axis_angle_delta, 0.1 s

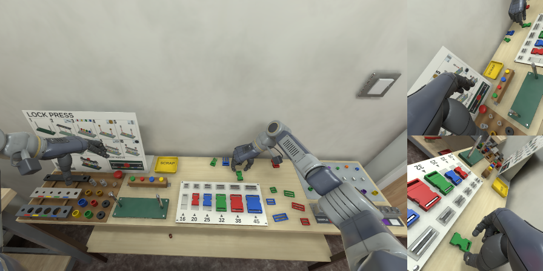R 569 -135 837, 0 0 -100, -10 100 0, 19, tips 15 23 125, 15 71 126, 6 44 74, -10 41 66, -21 39 60. L 408 367 1044, 0 0 -100, -87 50 0, 96, tips 15 12 123, 21 -106 124, 4 -106 125, -13 -107 122, -28 -104 102. Base. Camera 116 5 1481, 71 3 -70, 5 -100 0

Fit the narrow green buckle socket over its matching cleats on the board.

right position: 0.0 0.0 -0.5; gripper: 1.9; thumb: 0.0 0.0 0.0; index: 0.0 0.0 0.0; middle: 0.0 0.0 0.0; ring: 0.0 0.0 0.0; little: 0.0 0.0 0.0
left position: 0.0 0.0 0.0
base: 0.0 0.0 0.0
